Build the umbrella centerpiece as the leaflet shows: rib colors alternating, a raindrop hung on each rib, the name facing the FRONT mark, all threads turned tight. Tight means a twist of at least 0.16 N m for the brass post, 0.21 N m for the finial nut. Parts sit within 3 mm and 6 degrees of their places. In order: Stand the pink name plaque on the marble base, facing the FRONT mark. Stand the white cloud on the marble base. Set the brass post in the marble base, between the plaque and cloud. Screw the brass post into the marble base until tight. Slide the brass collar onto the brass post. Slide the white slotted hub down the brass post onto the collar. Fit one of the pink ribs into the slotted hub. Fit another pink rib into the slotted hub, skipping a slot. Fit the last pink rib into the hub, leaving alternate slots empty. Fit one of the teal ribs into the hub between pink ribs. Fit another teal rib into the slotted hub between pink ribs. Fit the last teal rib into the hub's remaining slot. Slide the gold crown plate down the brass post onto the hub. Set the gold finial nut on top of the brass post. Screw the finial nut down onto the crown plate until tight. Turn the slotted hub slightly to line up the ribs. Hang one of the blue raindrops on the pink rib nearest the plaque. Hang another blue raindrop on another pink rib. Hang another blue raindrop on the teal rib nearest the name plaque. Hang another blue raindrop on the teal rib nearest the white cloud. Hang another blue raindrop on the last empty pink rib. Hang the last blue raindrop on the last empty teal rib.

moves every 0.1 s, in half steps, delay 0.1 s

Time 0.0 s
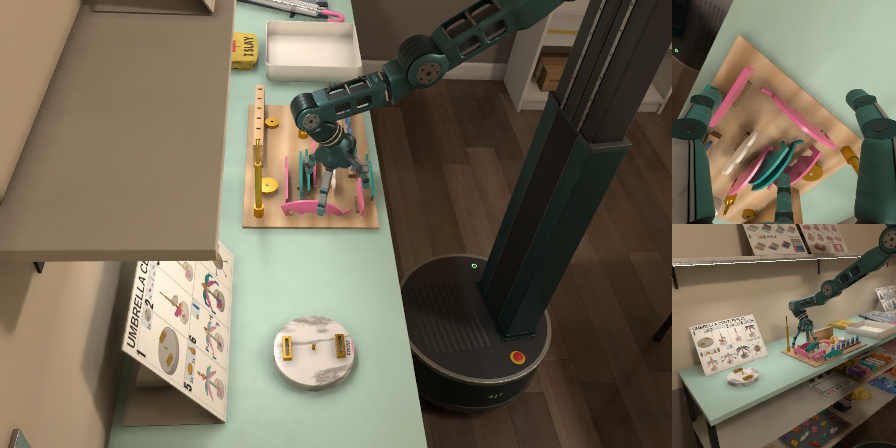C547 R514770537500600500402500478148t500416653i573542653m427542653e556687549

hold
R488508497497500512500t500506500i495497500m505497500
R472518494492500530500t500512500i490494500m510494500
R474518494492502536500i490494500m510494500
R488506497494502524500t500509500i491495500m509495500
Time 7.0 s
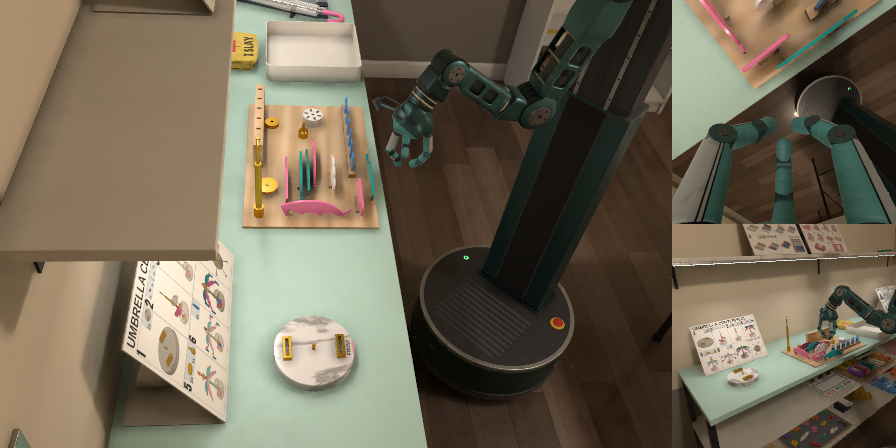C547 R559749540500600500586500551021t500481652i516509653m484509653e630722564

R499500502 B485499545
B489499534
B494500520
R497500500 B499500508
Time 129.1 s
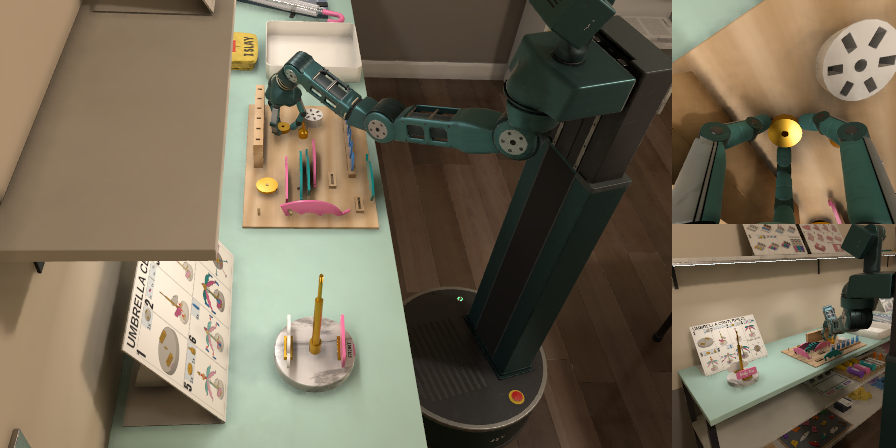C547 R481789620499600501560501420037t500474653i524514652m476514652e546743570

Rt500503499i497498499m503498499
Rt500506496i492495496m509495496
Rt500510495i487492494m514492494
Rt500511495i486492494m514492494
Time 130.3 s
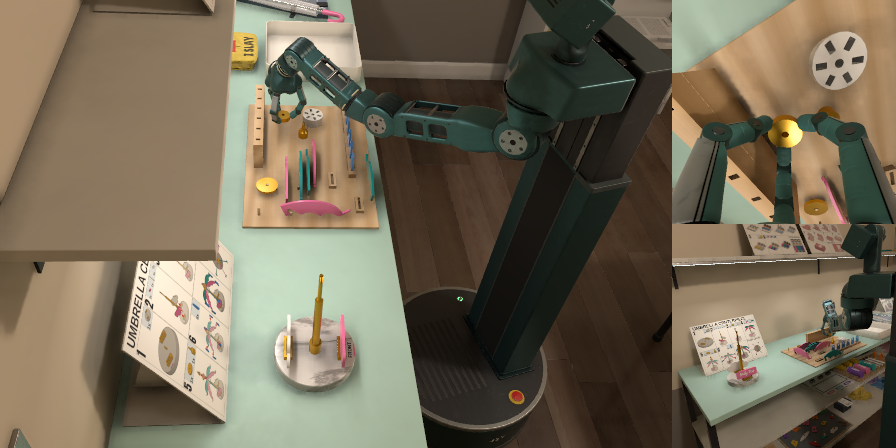C547 R481779620499600501560501420034t500476652i522513652m477513652e545739571

hold
hold
hold
R502492500
R502482500e500482500
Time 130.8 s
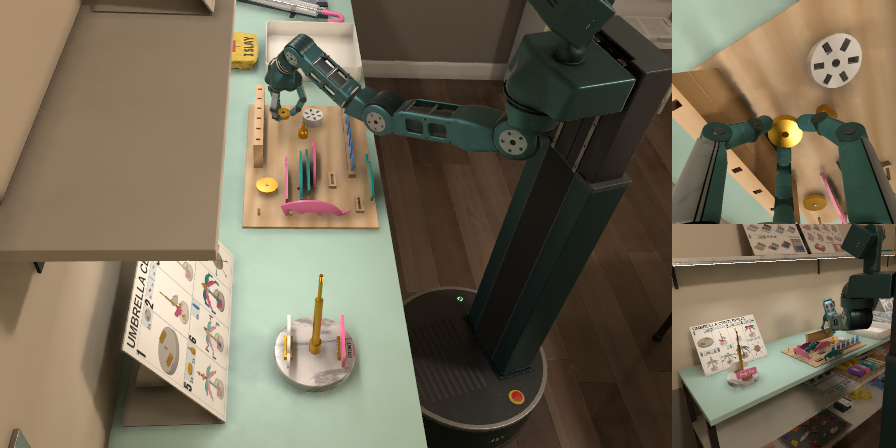C547 R480777620499600500560501420034t500476652i522513652m477513652e545738571

R500468500e500466500
R500458500e500454500
R500450498e500450500
R500440500e498446502
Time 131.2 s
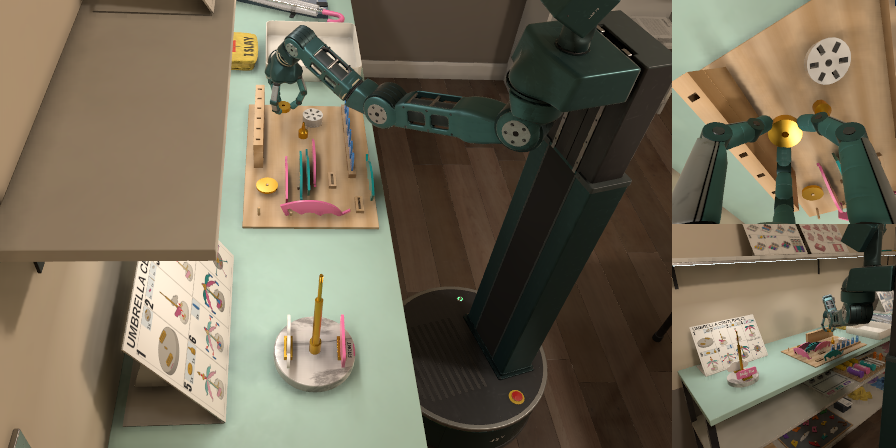C547 R481770620499600500560501420034t500476652i522513652m477513652e545732571

R500440500e498448502
R500448500e500452502
R500456500e500454500
R500456500e500454500
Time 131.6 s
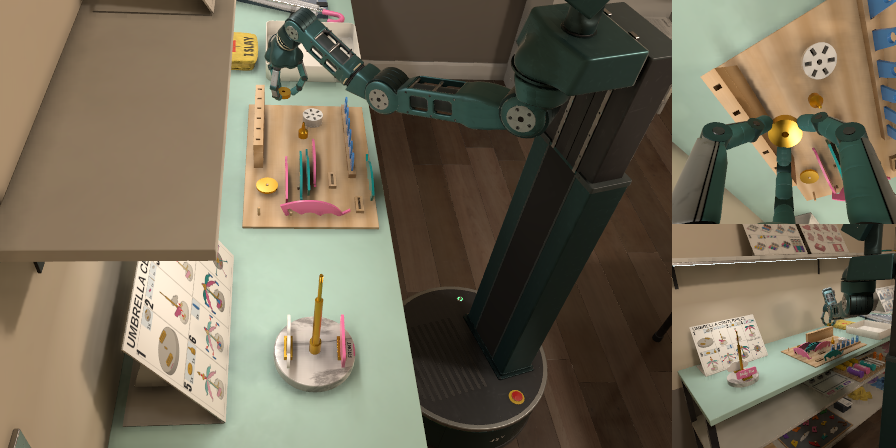C547 R480759620499600501560501420034t500476652i522513652m477513652e544722571

R500456500e500454500
R502456498e500456500
R502454498e500454500
R500452500e500452500
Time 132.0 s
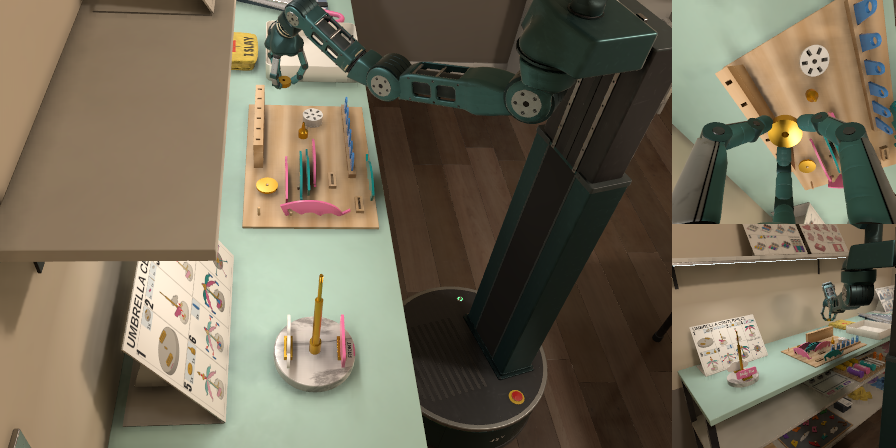C547 R481750620499600500560501420034t500476652i522513652m477513652e544713571

R500454500e500452500
R500454500e500452500
R500454500e500454500
R500458500e500456500
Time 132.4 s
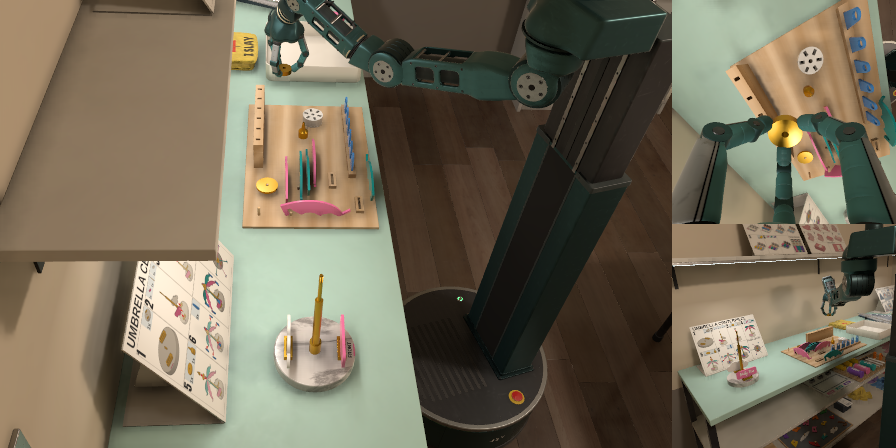C547 R481740620499600500560501420034t500476652i522513652m477513652e544703571

R500470498e502464500
R500484498
Rt500510496i487494494
Ri487494494m514492493
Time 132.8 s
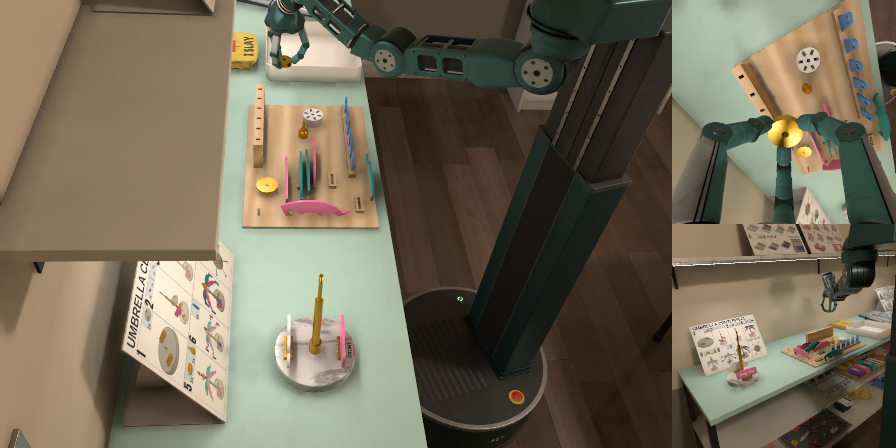C547 R481735620499600500560501420034t500476652i522513652m477513652e545696571

Ri487494494
Ri487494494
Ri487494495
R500498500503500505500i487494495
